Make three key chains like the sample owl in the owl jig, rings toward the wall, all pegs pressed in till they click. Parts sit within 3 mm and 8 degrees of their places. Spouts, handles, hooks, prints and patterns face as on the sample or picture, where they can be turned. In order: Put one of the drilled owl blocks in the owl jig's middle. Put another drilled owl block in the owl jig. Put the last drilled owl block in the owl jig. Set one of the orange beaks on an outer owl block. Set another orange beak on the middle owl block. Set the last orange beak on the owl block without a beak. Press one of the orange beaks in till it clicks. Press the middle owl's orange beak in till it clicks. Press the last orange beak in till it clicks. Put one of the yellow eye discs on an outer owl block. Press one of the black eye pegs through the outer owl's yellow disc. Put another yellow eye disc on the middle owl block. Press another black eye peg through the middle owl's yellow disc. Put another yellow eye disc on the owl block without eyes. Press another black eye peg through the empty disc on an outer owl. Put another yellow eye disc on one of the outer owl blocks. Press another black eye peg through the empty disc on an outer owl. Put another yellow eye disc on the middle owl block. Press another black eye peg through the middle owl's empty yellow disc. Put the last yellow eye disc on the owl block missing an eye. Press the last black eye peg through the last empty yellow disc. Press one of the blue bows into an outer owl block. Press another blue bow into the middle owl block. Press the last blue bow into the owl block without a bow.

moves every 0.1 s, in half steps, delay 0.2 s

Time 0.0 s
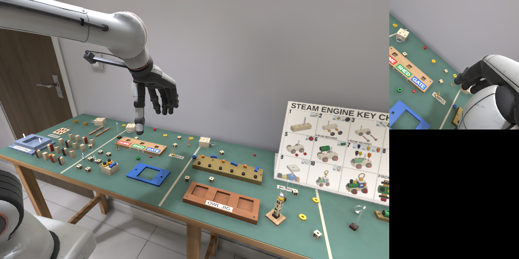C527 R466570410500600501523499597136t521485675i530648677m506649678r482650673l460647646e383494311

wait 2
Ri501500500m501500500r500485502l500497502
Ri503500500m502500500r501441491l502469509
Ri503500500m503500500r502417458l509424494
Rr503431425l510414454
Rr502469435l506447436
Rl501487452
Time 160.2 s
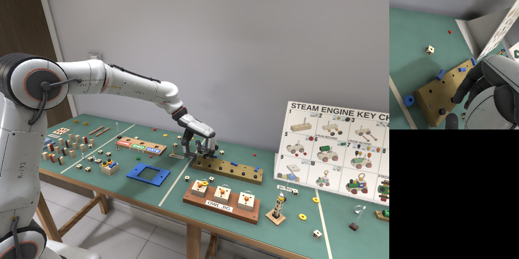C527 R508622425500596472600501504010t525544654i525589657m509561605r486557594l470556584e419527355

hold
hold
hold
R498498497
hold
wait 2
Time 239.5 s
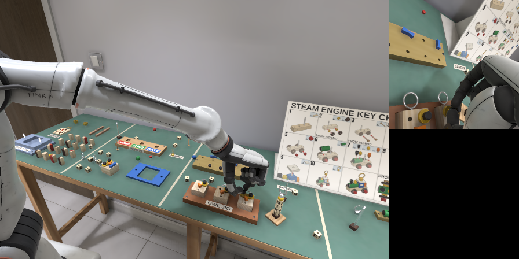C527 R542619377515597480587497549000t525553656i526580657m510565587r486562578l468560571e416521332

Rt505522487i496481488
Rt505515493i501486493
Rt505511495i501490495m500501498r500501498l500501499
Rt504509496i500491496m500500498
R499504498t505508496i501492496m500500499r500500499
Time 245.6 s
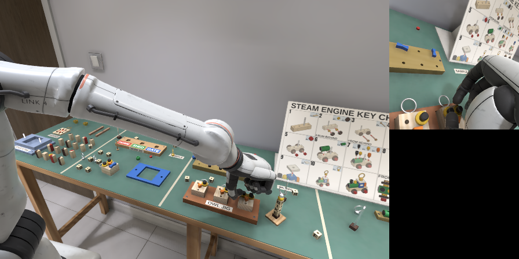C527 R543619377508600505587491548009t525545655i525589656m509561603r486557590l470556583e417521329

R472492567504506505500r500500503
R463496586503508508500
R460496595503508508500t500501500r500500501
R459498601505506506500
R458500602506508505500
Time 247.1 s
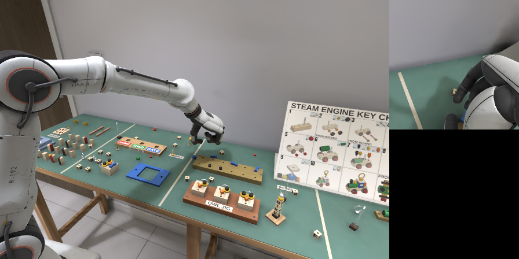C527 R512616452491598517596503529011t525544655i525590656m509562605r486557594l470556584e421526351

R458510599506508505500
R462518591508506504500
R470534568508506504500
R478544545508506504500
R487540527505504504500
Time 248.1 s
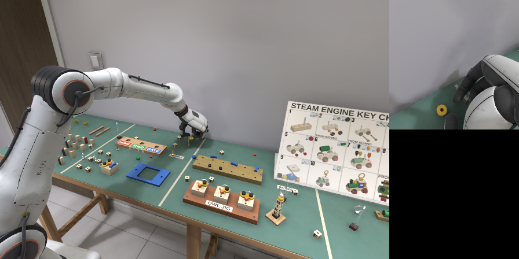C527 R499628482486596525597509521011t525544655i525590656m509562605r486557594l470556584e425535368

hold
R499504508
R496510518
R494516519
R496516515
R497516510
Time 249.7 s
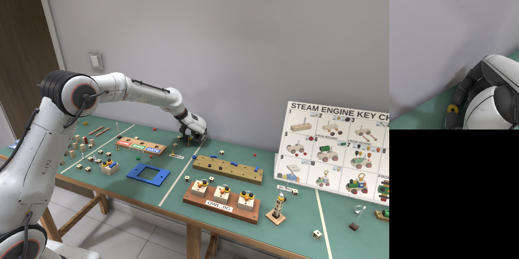C527 R499634486486596526597508521005t525548655i525586657m509562605r486557594l470556584e427538373

Rt500500499i500498499m500500499r500500499
Rt500502498i500497498m500500496r500500496l500500497
Rm500499495l501500496
Rt500504499i500497499m500500495r500500496l501501496
Rm500500495r500500496l501501496
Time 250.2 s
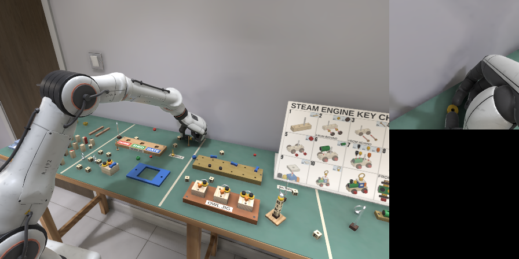C527 R499634486486596526597508521004t525547654i525584656m509562602r486557591l470556583e427538373

Rm500500496r500500496
Rm500500496r500501496l500501497
hold
R499494498m500501497r500501498l500501498
R499486498r499502498
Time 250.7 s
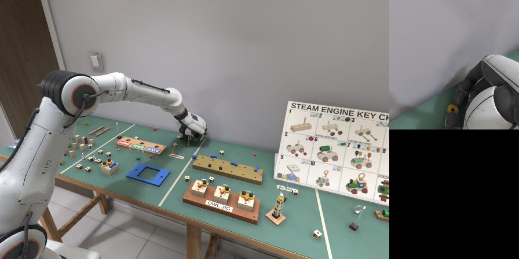C527 R499634486486596526597508521004t525548655i525584656m509562595r486558585l470557577e427538373

R499470498i500496499
R500452497500498500500t500503499i500497499
R508440484500494500500t500502499i500498499m500500502r500500501l501499501
R523434466500492500500
R547442456500490500500m500500503r500500502l501499502
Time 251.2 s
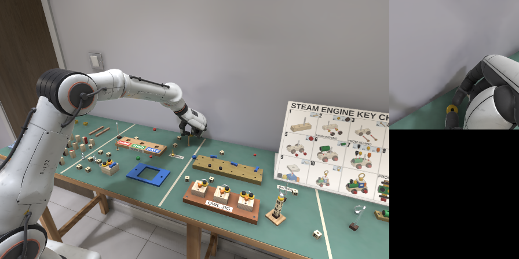C527 R499625485486596525597508523004t525548655i525583657m509563593r486559584l469558576e426536370

R576464455500490500500
R598484459500490500500
R607494464501490502500
R606494458501490502500
R595496444502490499500t500504498i500497499m500500499r500500499l500500499
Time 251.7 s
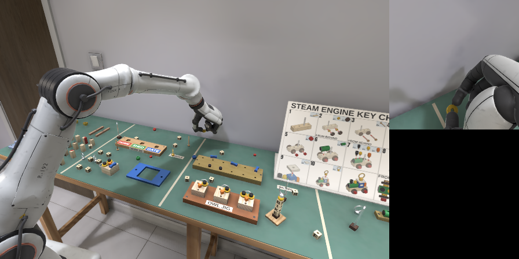C527 R517616475484596524595508531004t525548655i525583656m509563596r486559586l470557578e431536366

R574496425500490497500m500500498r500501498l500501498
R547498407500490497500i501496499m500500497r500501497l500501497
R520498394502490499500t501505498m500501496r500501497
R498496391502490499500i501496498m500501496r500501497l500501498
R484496388500490500500r499501497l500501498
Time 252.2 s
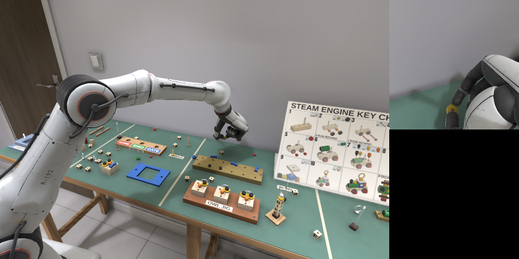C527 R537616453482596522591508541004t524548655i526583657m510563593r486560583l469558575e440536357

R478498388498490501500m500500498
R476500392498490501500
R476498392498490501500
R474498393498490501500
R475498390498488501500
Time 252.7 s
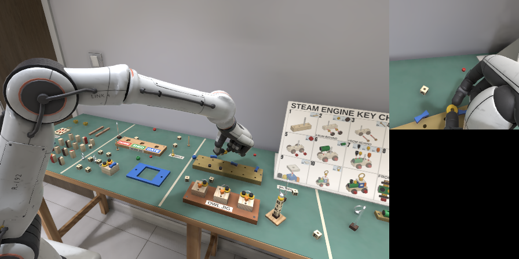C527 R533616426481596522587506548004t525548655i526583657m510564589r485560580l469559573e432528344

R475500390497488502500
R474500393497490502500
R477502400497490502500
R481504412500490503500
R486510433500492503500
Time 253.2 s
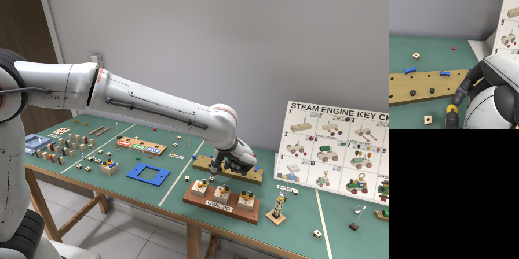C527 R527616397480596519583506556004t525548655i526583657m510564589r485560580l468559573e422522333

R491518457497494502500
R498516480
Rt500504498r500501499
R499500498t500503498i500498499m500500502r500500501l501499501
Rt500503499m500499504r500499503l501499502
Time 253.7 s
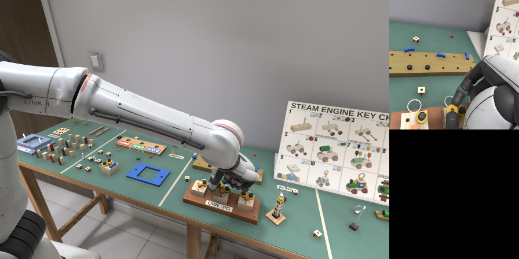C527 R525620384478596518580507560004t525548655i526583657m510564589r485560580l468559573e419522329

Rm500499505r500499504l501499503
Rr500499503l501499503
R498500501
R500500503m499500502r500499502l501499502
hold
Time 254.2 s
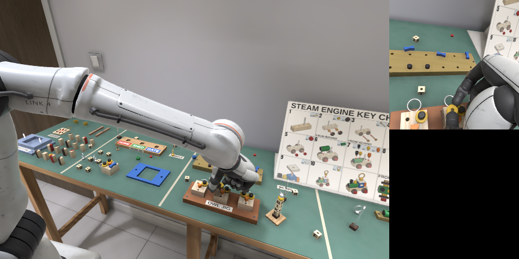C527 R525619384478596517580507560004t525548655i525584657m510562594r486559584l469558576e420522329

hold
hold
R497504500500496500500
R497508500500494500500
R498510501501496502500
R498510501
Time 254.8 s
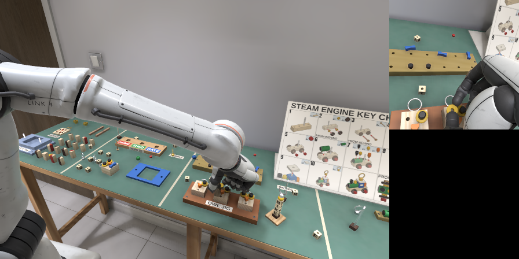C527 R525620384478596517579508561004t525548655i525584657m509562596r486559586l469557578e420522329

R497510500500498500500
R499506498
hold
hold
hold
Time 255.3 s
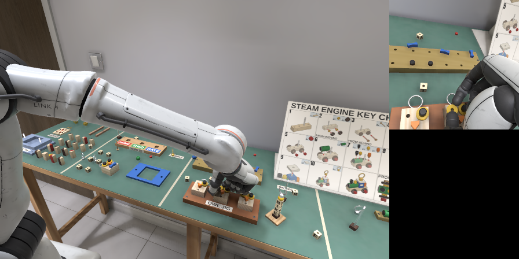C527 R525623384477596517577508563004t525548655i525584657m509562596r486559586l469557578e422522329

Rt500501500i500499500
R497498500t500499500i500499500
Ri500501500
R498498501t500498500i500502500
Rt500498500i500503500
R498496501t500498500i499504500m500500503r500499503l500500502
R497486500m500498505r500498504l501498503
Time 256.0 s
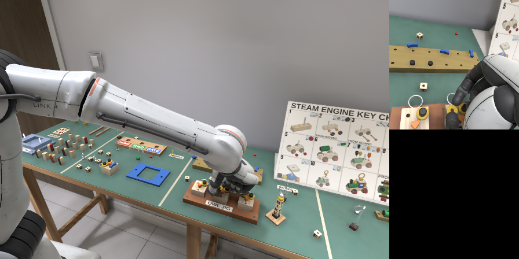C527 R525623384477596517577508563005t525547655i525585657m509562596r486559586l469557578e422522329

R498476504498500497500m500499507r500498504l501498504
R501472522490500490500r500500503l501499503
R503476545483502483500r500500503
R504484571478502476500m500501502r500500503l500501502
R507492589475500472500m500501502r500500502
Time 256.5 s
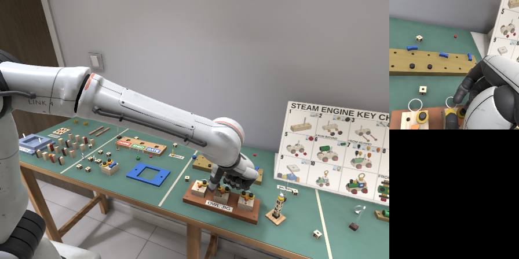C527 R525619386480597514578507563009t525545655i525589657m509561603r486557591l470555582e420522330

R507498591475500472500l500500502
R507500589475500472500
R506504580478500474500
R505510573480500475500
R504518554483500480500
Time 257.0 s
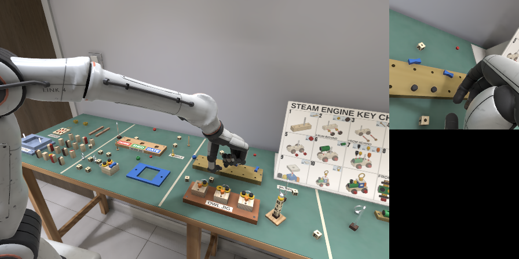C527 R528617408504599489579503561009t525545655i525589657m509562605r486557594l469555585e419522338

R502522530489500485500
R499518513
hold
R499500498499498498500
hold
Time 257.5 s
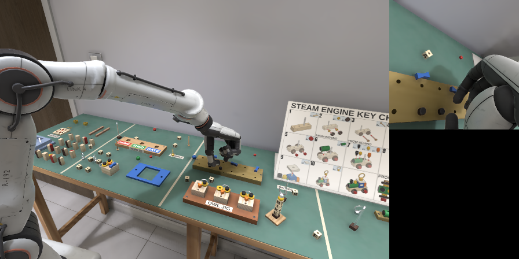C527 R530622418516596478580500560009t525545655i525589657m509562605r486557594l469555585e421524344

hold
hold
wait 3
R497504500
R496512501
R494518502
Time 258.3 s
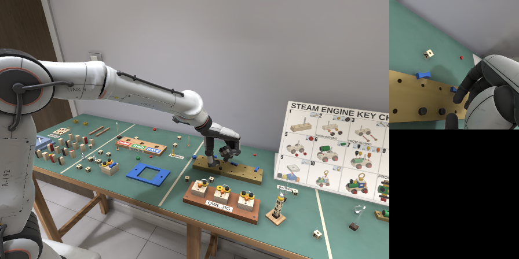C527 R530622418517596478579500561009t525545655i525589657m509562605r486557594l469555585e421524344

R497518502
R498516501
R497514500
R497510500
R499506498
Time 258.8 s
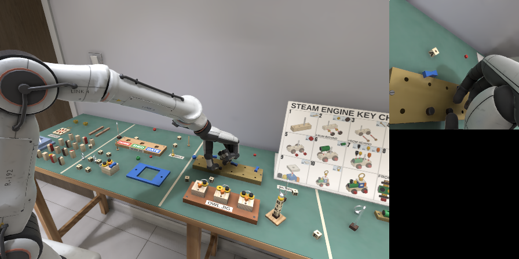C527 R529627418517596478579500561009t525545655i525589657m509562605r486557594l469555585e422525345

R499502498
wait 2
Rt500505500i501494500
hold
Ri501494500
Rt500503500i501494500
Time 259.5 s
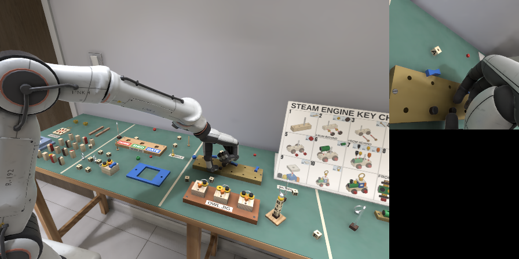C527 R529628418517596478579500561008t525546655i525588657m509562605r486557594l469555585e423525345

Ri501494500
Rt500503500i501494500
Rt500504500i500494500
Rt500501499i500498499
Rt500503497i500496497m500500498r500501498l501501498
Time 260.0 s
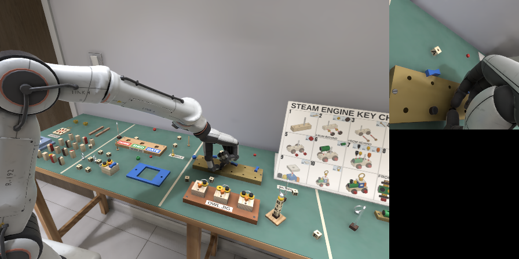C527 R529628418517596478579500561000t525551655i527579658m509562605r486557594l469555585e423525345

Rt501506497i501494497m500500496r500501496l501501497
Rt501507497i501493497m500500495r500500496l501501496
Rm500500495r500500496l500500496
Rt501508497i501492496m500500496r500501496l500501497
Rt501509497m500500496l500501497
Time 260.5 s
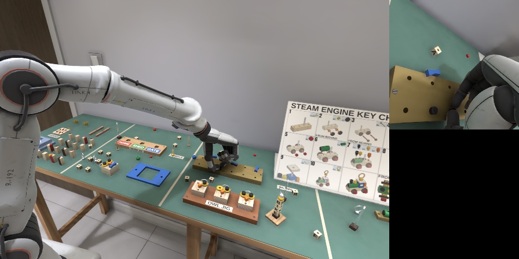C527 R529628418517596478579500561000t524551655i526578658m509562600r486557590l470556581e423525345

Ri502491495m500500497r500501497l500501497
R499496498
R499490498t502510495i502490494m500501498r499501497l501500498
R499482498
R499478498t502511494i502489494m500501497r500501498l500501498
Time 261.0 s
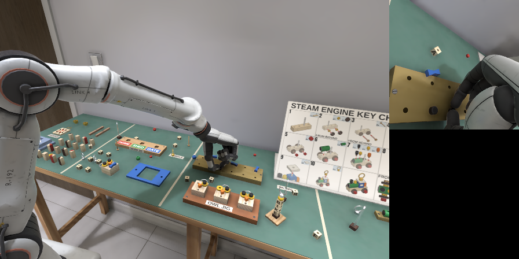C527 R529627418517596478579500561000t524551656i526578658m509562595r486559585l469557577e422525345

R500472500
R500466500500502500500t501513494i502488494m500500497r500501498l500501498
R497456490
R494446475500502500500t502514493i503487493m500500498r499501498
R491448450500504500500
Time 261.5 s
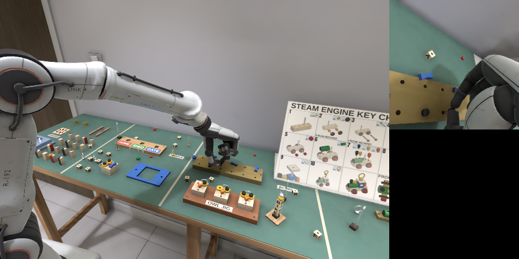C527 R529622418517596478580500560000t524551656i526578657m509563592r486560582l469559574e421524344

R487466423500504500500
R484482406500504500500m500501499r500501498l501501499
R484494403500504500500
R486500409498504501500
R488506422498504501500
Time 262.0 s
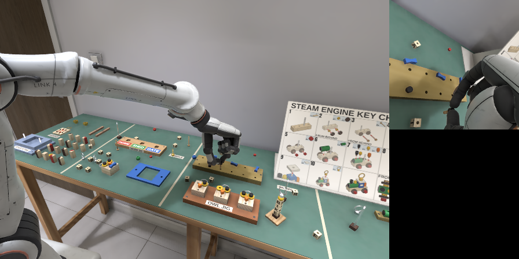C527 R526611400517596478582499558000t524551656i528578658m509564590r485561580l469559573e409520331

R492510444
R494518465498502501500
R497516482
R498508494
hold
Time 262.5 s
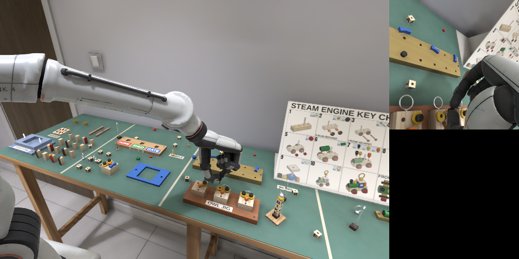C527 R524614385516596478583499556000t524551656i528578658m509564589r486561579l469560572e403519327

hold
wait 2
R498500501
hold
hold
R500498500
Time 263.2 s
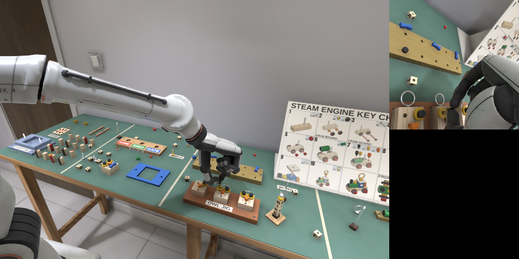C527 R524615384516596477583499556000t524551656i528578658m509564589r486561579l469560572e403519327

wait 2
R502500499
R503502498502500499500
R503502498t504514493
R500504497
R499504498
R498506501
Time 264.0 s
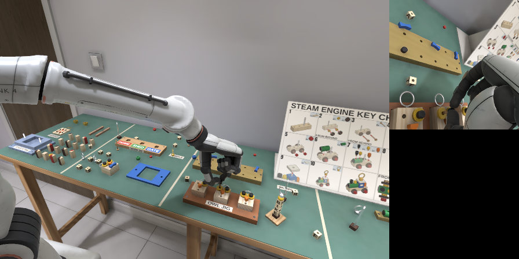C527 R524615384516596478583499556000t525551656i528578658m509564589r486561579l469560572e404519327

R498504501
R499504498
hold
hold
hold
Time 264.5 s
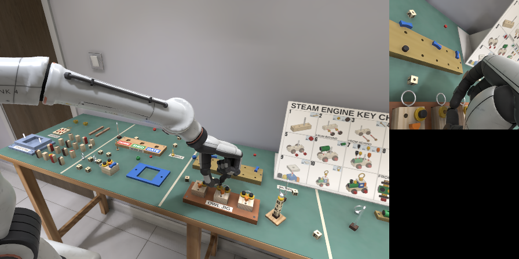C527 R524617384516596478583499556000t526551656i528578658m509564589r486561579l469560572e404519327

R501498502t503520489i502482489r500500501l500499501
Rt504526485i504477484
R500502500r500501500
R499506498i505476484l501500499
R499508498t504527484
R499510498
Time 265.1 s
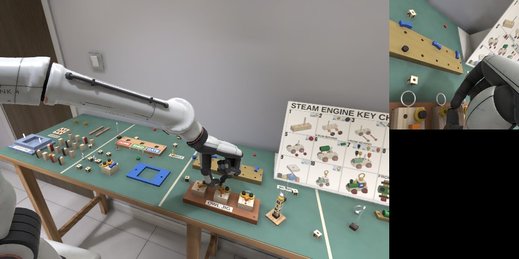C527 R525617384516596478583499556000t525551656i526578657m509564589r486561580l469559573e404519328

R500510500
R500510500
hold
hold
hold
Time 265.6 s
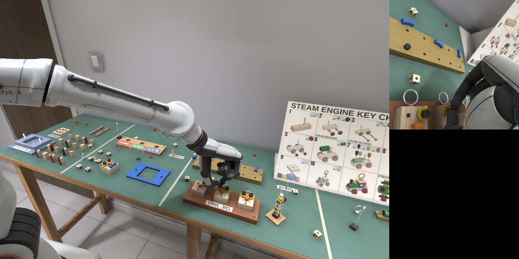C527 R525619384516596478583499556000t525551656i526578658m509564589r486562580l469559572e405519328

R499508498
R499512498
R498516497
R498518497
R498518497
R496520495
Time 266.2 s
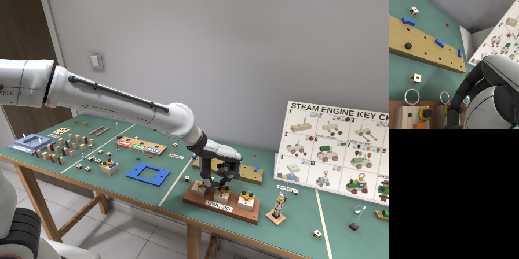C527 R525620384517596478583498556000t525551655i526578658m509564589r486562580l469559572e405519328

R496520495
Rt503526486r500500499
hold
hold
R498508497t502514494i503487493
